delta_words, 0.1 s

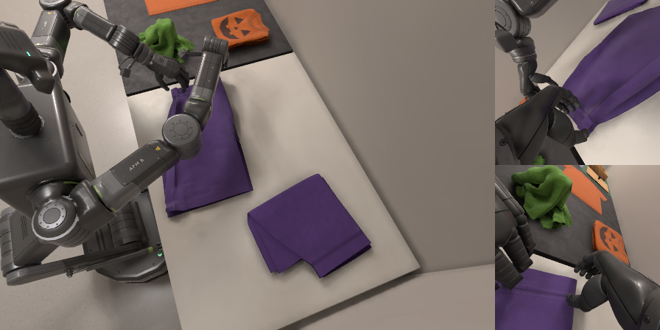R -108 832 761, 1 100 -7, -8 7 99, 45, tips 15 17 125, 21 77 126, 4 78 125, -13 78 122, -27 80 110. L -250 831 693, 9 100 -1, -99 9 9, 46, tips 15 -16 124, 21 -77 125, 4 -77 125, -13 -78 122, -28 -79 109. Base. Camera 1682, 1 91 42, 100 -2 0

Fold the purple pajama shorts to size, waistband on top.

R down 8 open 1t500501500i500499500m500500500r500499500l500500500 L right 1 down 8 near 1 open 1t500499500i500500500m500500500l500501500 B500500500
